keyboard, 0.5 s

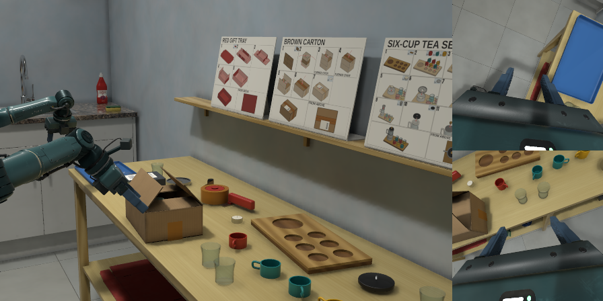R -215 404 1249, 63 74 23, 34 0 -94, 90. L -670 427 2049, -28 90 33, 79 2 61, 57. Base. Camera 616, 0 21 98, 100 -1 0

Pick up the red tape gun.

B 20 3 -3.5
